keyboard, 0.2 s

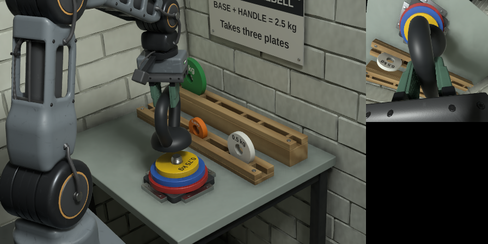R -79 551 1184, 0 100 0, -97 0 22, 26. Base. Camera 759, -4 46 89, 100 8 0

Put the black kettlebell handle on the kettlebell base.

> d5 f7 s10 q7 x26
